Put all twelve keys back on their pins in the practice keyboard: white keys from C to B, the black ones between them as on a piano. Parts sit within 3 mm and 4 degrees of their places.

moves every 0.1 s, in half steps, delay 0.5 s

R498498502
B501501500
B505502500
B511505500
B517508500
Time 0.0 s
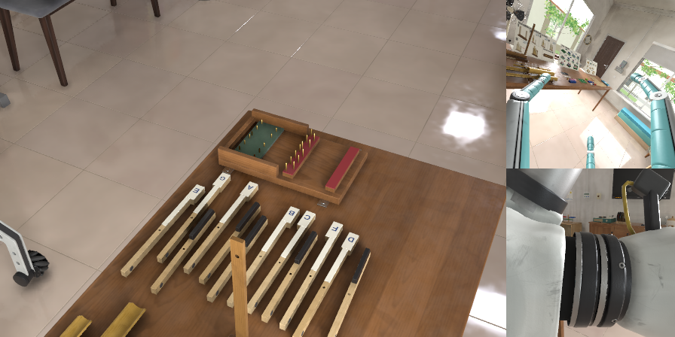C541 R294681485518511402402497482175t500404700i583548700m417548700e298597512

B522511500
B527513501
B531515501
R500498504 B536517500
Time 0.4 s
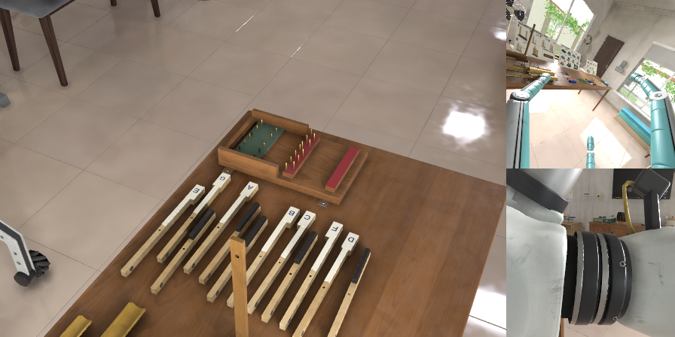C541 R296681484518511402402497482175t500404700i583548700m417548700e300597512

B541519500
B546521501
B550524501
B554526501
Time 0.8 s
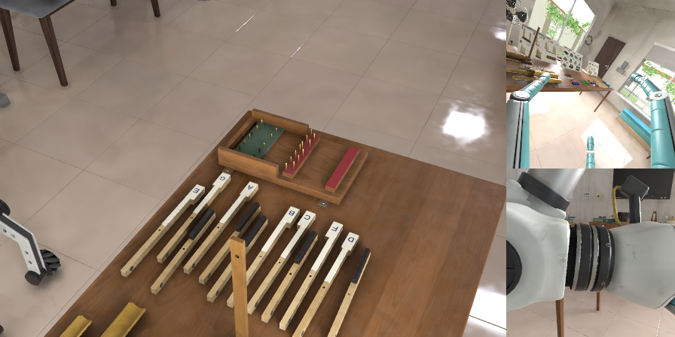C541 R309681486518511402402497482175t500404700i583548700m417548700e312597514

B557527501
B560528501
B562529501
B565530501
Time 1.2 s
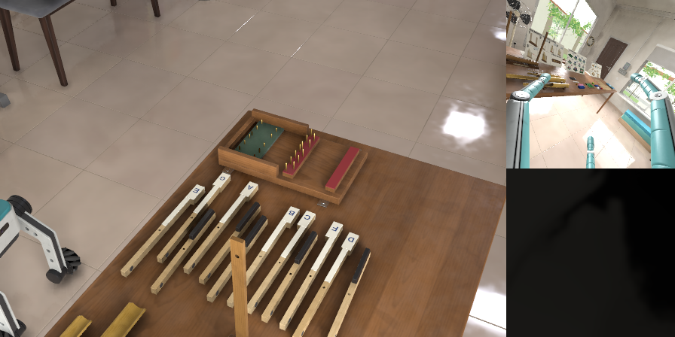C541 R329681488518511402402497482175t500404700i583548700m417548700e333597516

B566531501
B568532500
B569533501
B570533501
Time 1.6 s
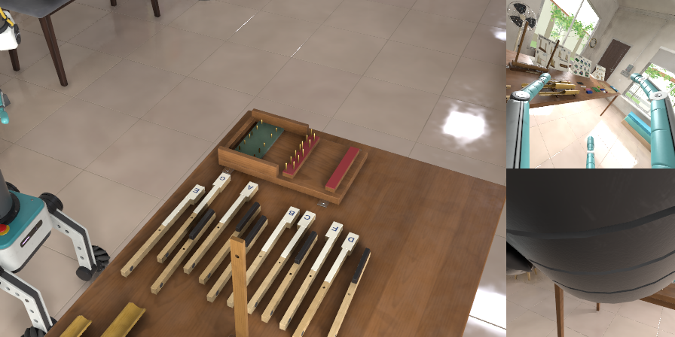C541 R353681491518511402402497481175t500404700i583548700m417548700e353597518

B569533501
B569533501
B568533501
B567532501
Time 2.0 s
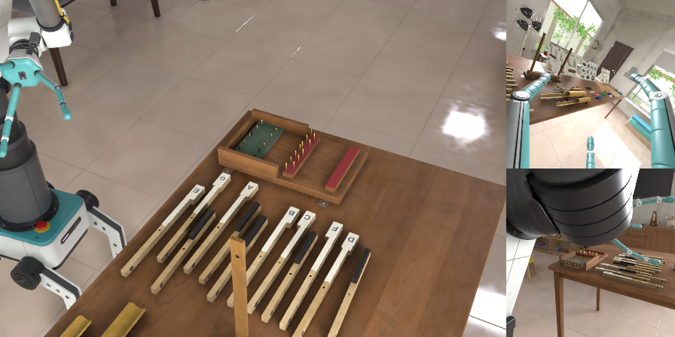C541 R388681494518511402402497481175t500404700i583548700m417548700e392597522

B565531501
B563530501
B561528501
B558527501
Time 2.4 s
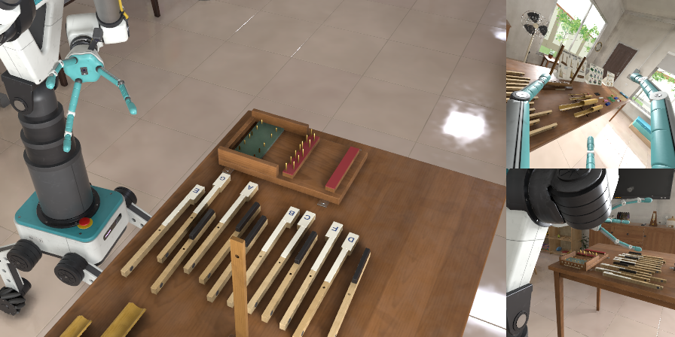C541 R417680498519511402402497481175t500404700i583548700m417548700e416597525

B555526501
B551525500
B547522500
B543520501
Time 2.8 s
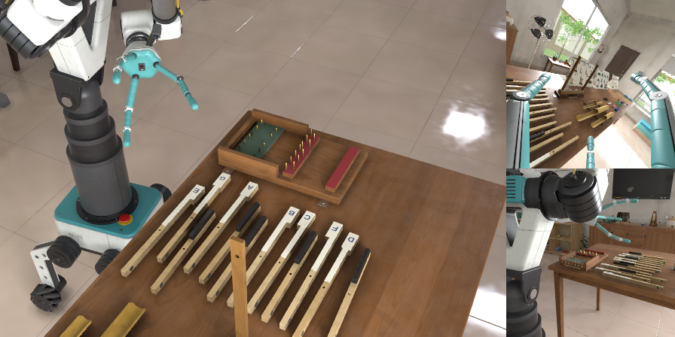C541 R450681501519511402402497481175t500404700i583548700m417548700e454597529

B539518501
B534516500
B528514500
B523511501
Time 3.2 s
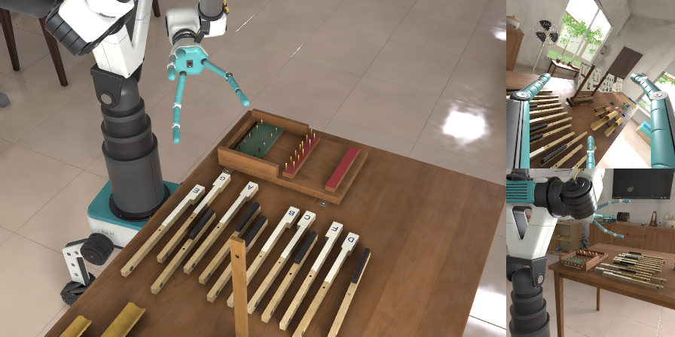C541 R472681504519511402402497480175t500404700i583548700m417548700e472597531

B518509501
B513506500
B508503500
hold
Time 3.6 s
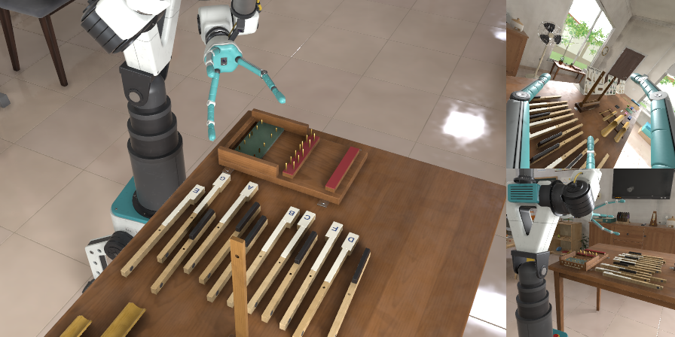C541 R490681506519511402402497480175t500404700i583548700m417548700e491597533

hold
hold
hold
hold
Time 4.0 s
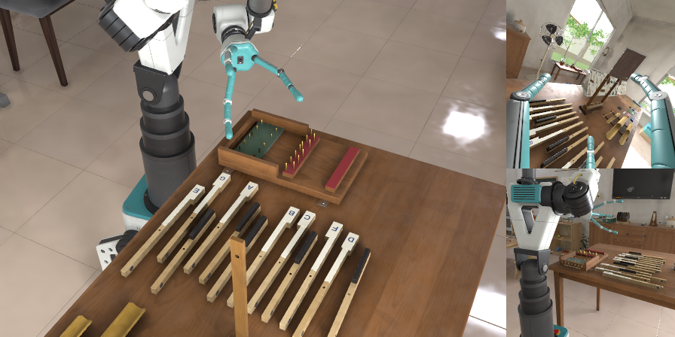C541 R497681507519511402402497480175t500404700i583548700m417548700e500597534

hold
hold
R508496499508500497500t500504500i496498500m504498500e473472493
R517496492518502494500t500510500i492495500m508495500e444446479
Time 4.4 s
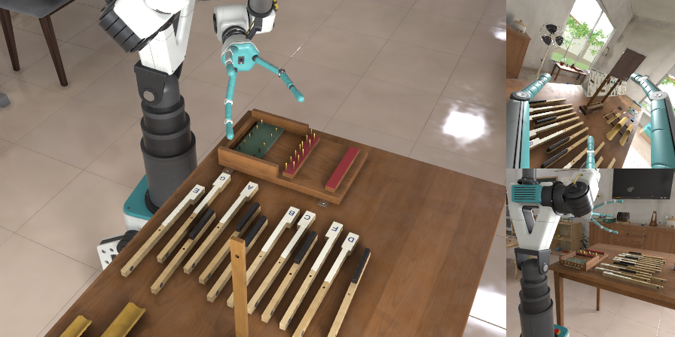C541 R497681506519511403402497480175t500404700i583548700m417548700e501597534

R524496484529504491500t500512500i490494500m510494500e414436444
R526498477537504490500t500511500i490495500m510495500
R527504469543504490500t500511500i490495500m510495500
R523508464545504489500t500511500i491495500m509495500e383492353
R518512460545506487500t500511500i491494500m509494500e380514347
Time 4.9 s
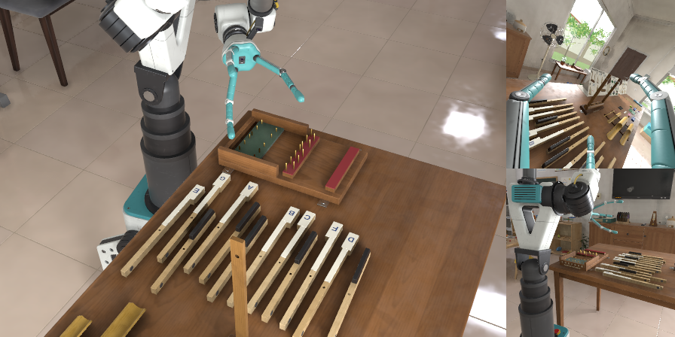C541 R499681506519515403402499480168t500409700i578545700m422545700e497593533

R514518454545508487500t500511500i491494500m509494500e378540341
R509524451545510489500t500511500i491494500m509494500e376564343
R505528447543510492500t500511500i490495500m510495500e376596339
R499532446543512492500t500511500i490495500m510495500e374626346
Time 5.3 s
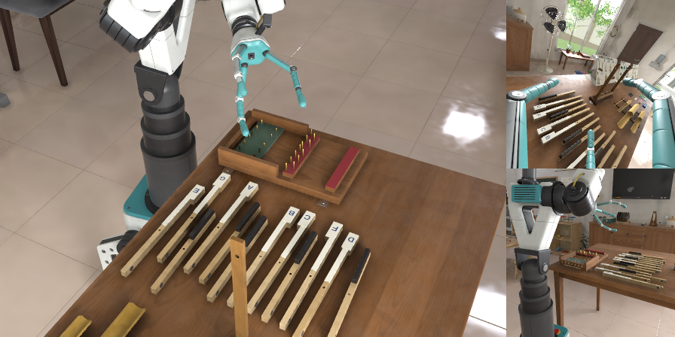C541 R503682502518533407402507484140t500424700i566539700m434539700e484586521

R496536444543514492500t500511500i490494500m510494500e373650356
R492540440543514492500t500512500i490494500m510494500e374662382
R490544439544516494500t500512500i490494500m510494500e376664406
R486548439542516494500t500512500i490494500m510494500e383656433
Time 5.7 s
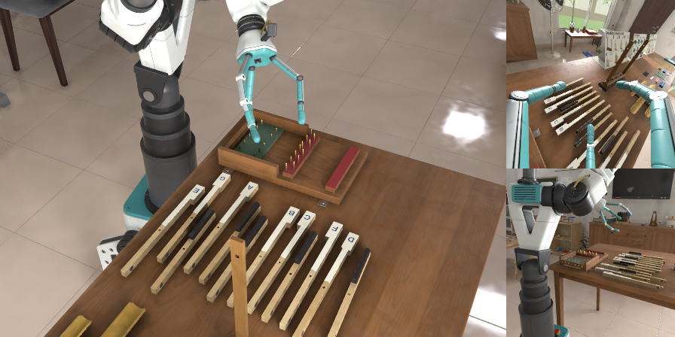C541 R506689493515559421402517494108t500441700i553530700m447530700e458595487

R486552439542516496500t500512500i489494500m511494500e389644455
R484556441542518496500t500512500i489494500m511494500
R482558441542518498500t500506500i490494500m510494500
R482562443542520500500t500504500i495497500m505497500
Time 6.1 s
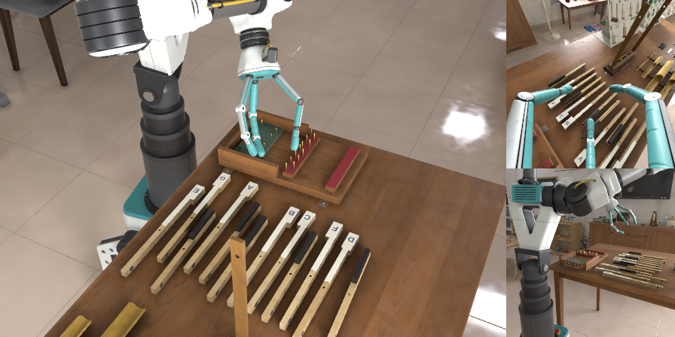C541 R505697484512578438403521508077t500457700i539523700m461523700e437621465

R483564447540518500500t500505499i496497499m504497499
R483568449540520502500t500502500i499500500m501500500
R483570451540520502500
R484574455541520504500
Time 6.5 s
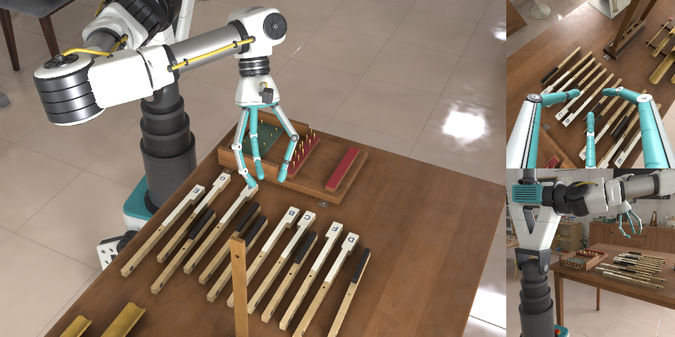C541 R502708474508591460405519523046t500471700i526515700m474515700e420643459

R486578461537518504500
R487584469524512504500
R488588477
R491578487
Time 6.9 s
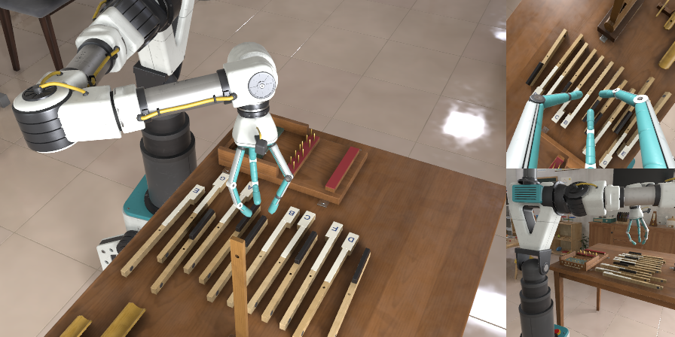C541 R499720466503599483408509538040t500474700i523514700m477514700e410654459

R493562495
R498536498
hold
hold
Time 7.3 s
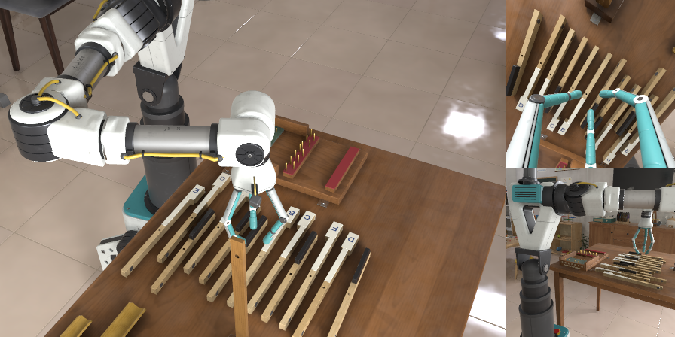C541 R497735461499600500411499546040t500474700i523514700m477514700e408658460

hold
hold
hold
R498496504
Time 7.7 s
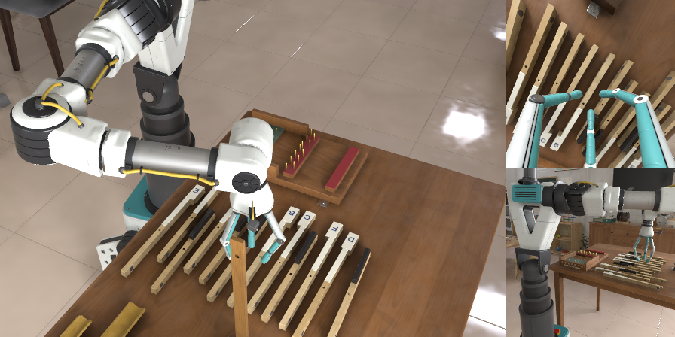C541 R496744460499600500411499546040t500474700i523514700m477514700e408659460

R498494504
R498494504
hold
hold
Rt500509500
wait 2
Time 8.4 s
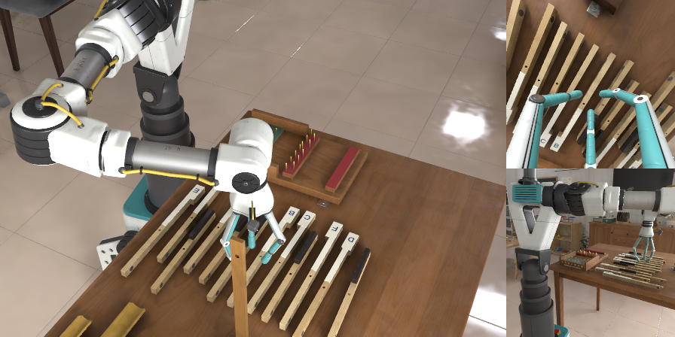C541 R496744460500600500411500546040t500474700i523514700m477514700e408659460

hold
hold
hold
hold
hold
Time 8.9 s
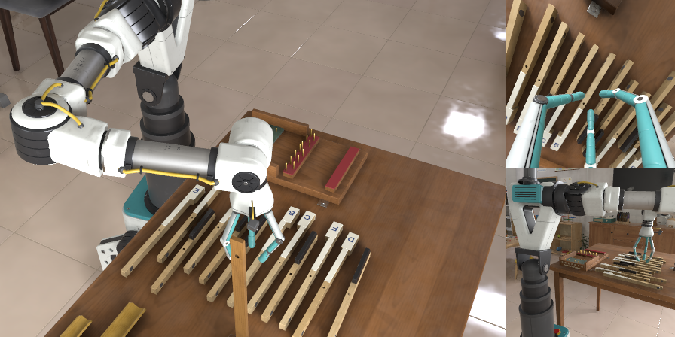C541 R496744460500600500411500546035t500481700i523514700m477514700e408659460

hold
R500510502500500498500
R500522500
R500530500
R500530500
R498526502
R498522502
R498516504
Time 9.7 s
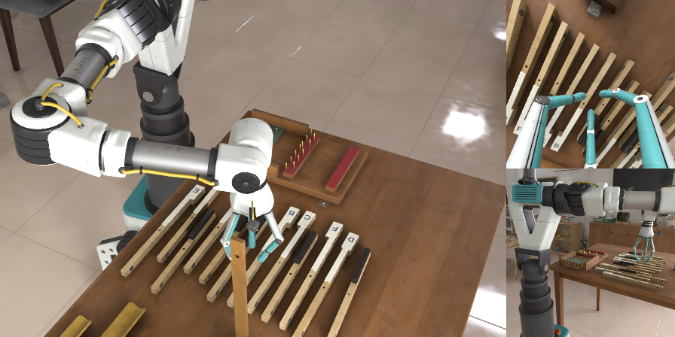C541 R496745460500600500411500546035t500483700i523514700m477514700e408659460

R498510504
hold
R498500502
hold
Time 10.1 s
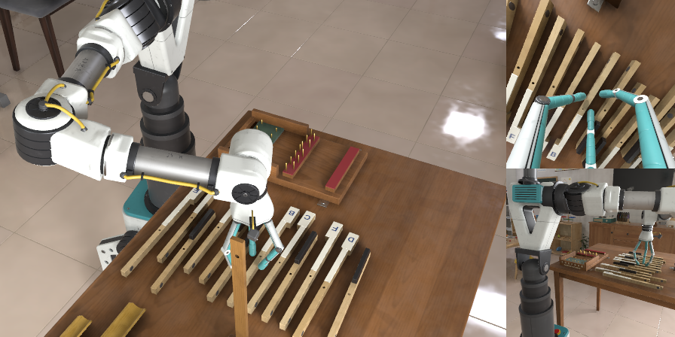C541 R496751460500600500411500546035t500483700i523514700m477514700e409659459

hold
hold
Rt500511500
hold
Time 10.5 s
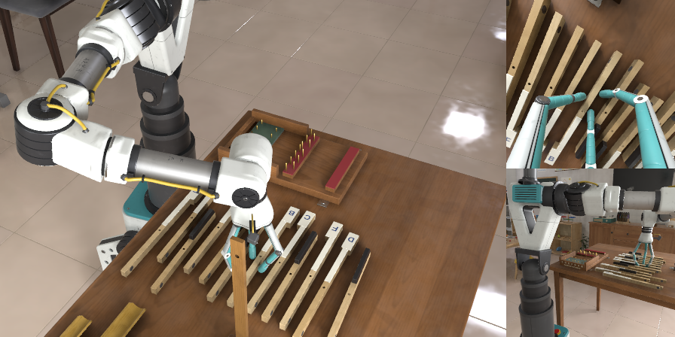C541 R496752460500600500411500546035t500483700i523514700m477514700e409659459

hold
Rt500506499i500499500m500499500
Rt500507498i500497499
Rt500508497i500496499m500497499
Rt500508497i500494499m500496499
Rt500508496i500493498m500494498
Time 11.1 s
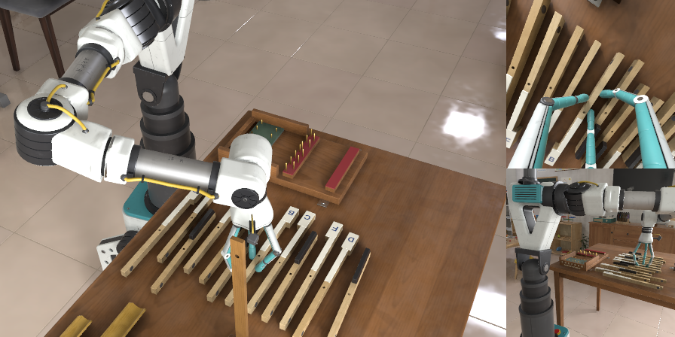C541 R496752460500600500411500546029t500491700i523515700m477514700e409659459

Ri500491499m500493499
hold
hold
R500472502
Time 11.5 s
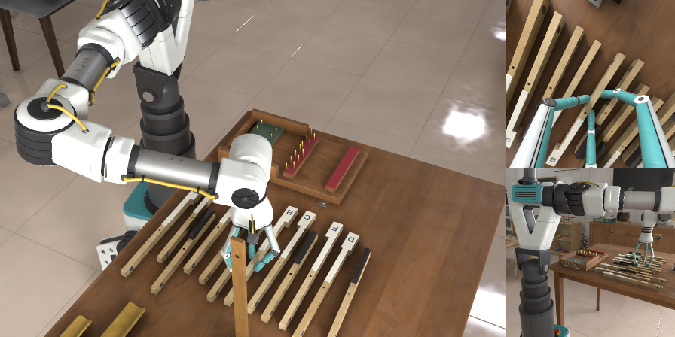C541 R496752460500600500411500546028t500494700i523515699m477515699e409659459

R500446504500498500500
R503416514500492500500
R509402527500484500500
R517408547500472500500
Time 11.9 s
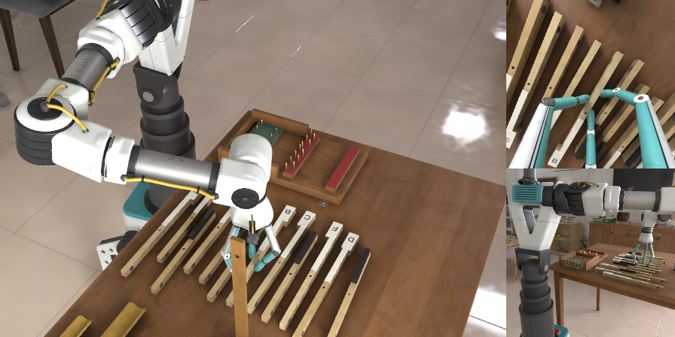C541 R496752460500600500411500546028t500492699i524513699m477514699e409659459

R524424562500462500500
R527448574500456500500
R530466577500452500500
R528482578500452500500
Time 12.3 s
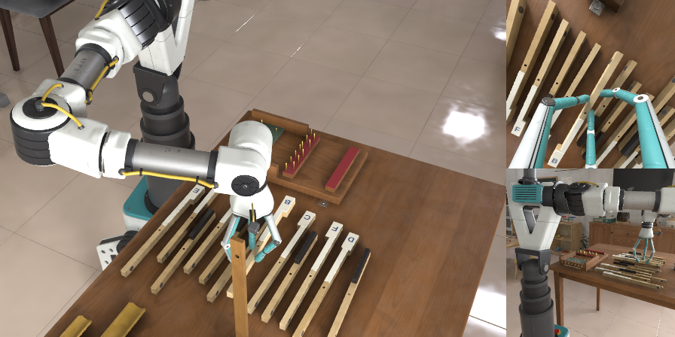C541 R497741461501600500410500543028t500492699i524512699m477514699e408659460

R528490578500452500500
R528496578502452500500
R530496577502452500500
R528496576500452500500
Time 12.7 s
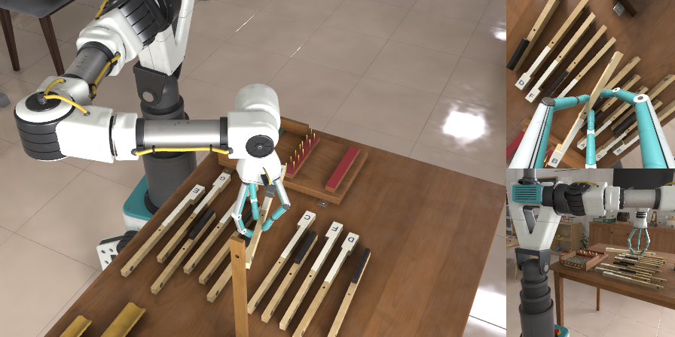C541 R501731473501600500402501519028t500492699i524512699m477514699e413655459

R528496578500452500500
R528496578500452498500
R528498578502452498500e556478500
R528498576502452498500e559478504
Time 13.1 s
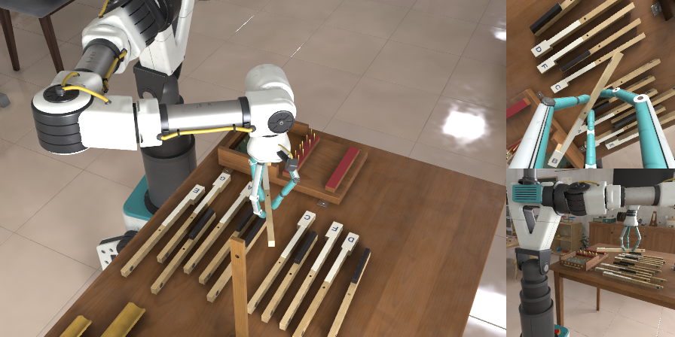C541 R506730484501600500400501494028t500492699i524512699m477514699e419652458

R530496575502452500500e563476508
R530498577500452500500e567476509
R530498577500452498500
R528498578500454498500
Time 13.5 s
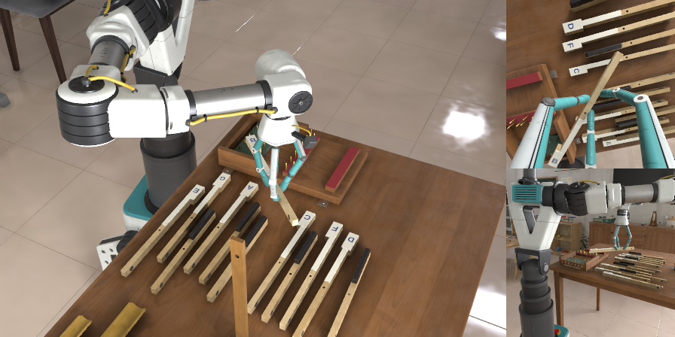C541 R511730499501600500407501462028t500492699i524512699m477514699e433647458

R528496576502454498500
R525500570502456500500
R522506562500462500500
R517518547500472500500
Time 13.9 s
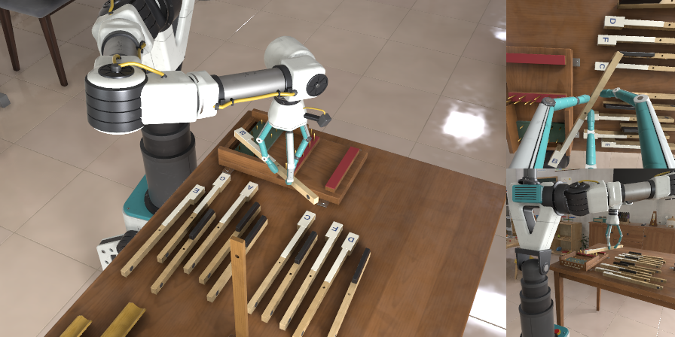C541 R516730512501600500422501437028t500492699i524512699m477514699e445642460

R509526533500480498500
R504522518
hold
hold
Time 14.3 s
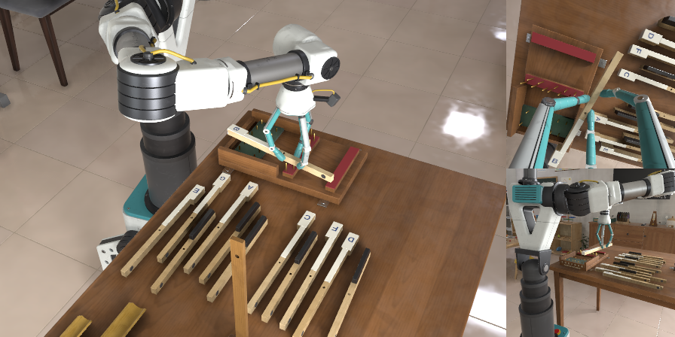C541 R521730524501600501441501419028t500492699i524512699m477514699e457640463

hold
hold
hold
hold
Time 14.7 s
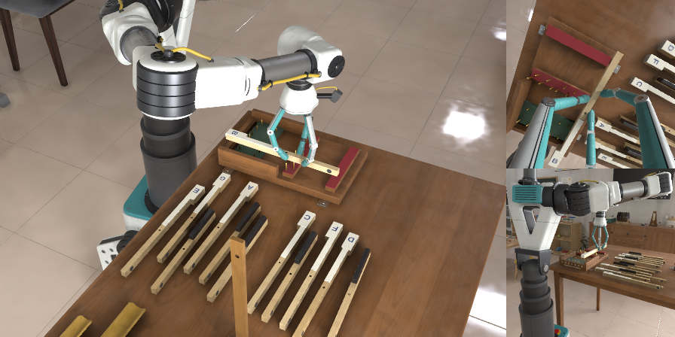C541 R522734528501600501449502414028t500492699i524512699m477514699e462641465

R498498502
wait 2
R498504502498498500500
R498508502498496500500
R498512502
R500510502498496500500
R500510502
R500510502e502498502
R498512502e500504500
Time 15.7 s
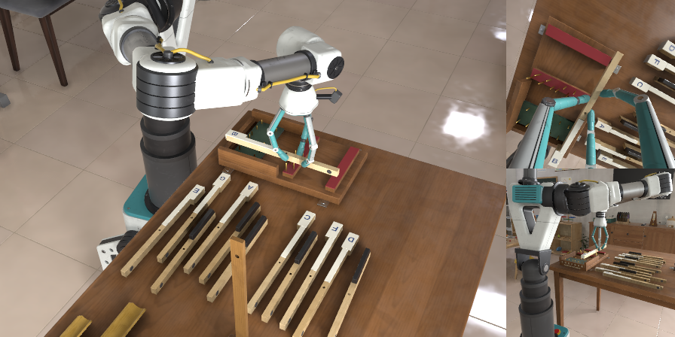C541 R522735528502600501449502414028t500492699i524512699m477514699e462641465

R498512502e500504500
R498514504
R500514502
R498514502500500502500
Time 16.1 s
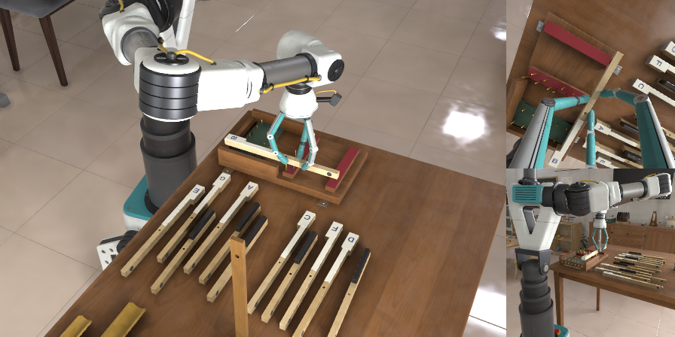C541 R522737528501600500451501413028t500492699i524512699m477514699e463642465

R498514502
R500514502
R500514502502500502500
hold
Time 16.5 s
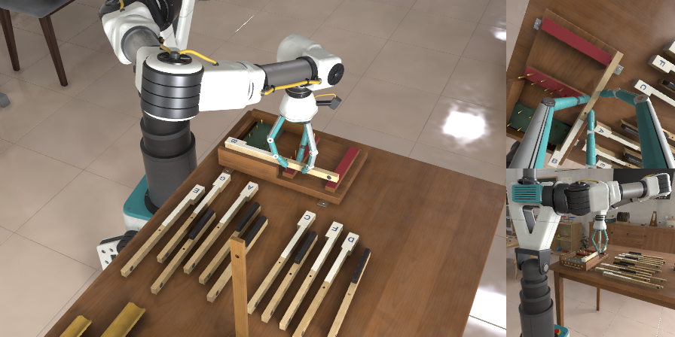C541 R522740528501600500451500413028t500492699i524512699m477514699e464642465

R498504502
hold
hold
Rt500489500i499501501m500500501
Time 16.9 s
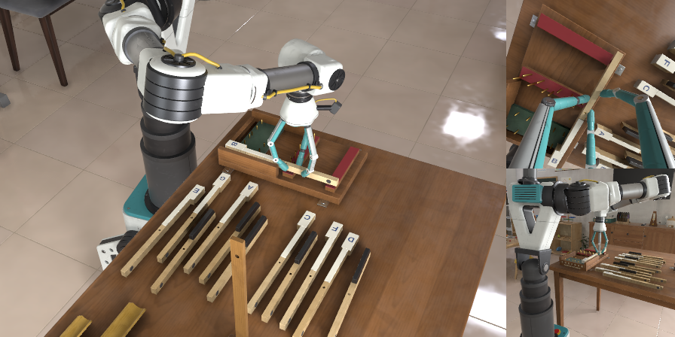C541 R522743528500600500451500413028t500492699i524512699m477514699e465643465

Rt500490499i499502501m500499501
Rt500491498i498504500
Rt500496500i499501500
Rt500500501i501499500m499499500
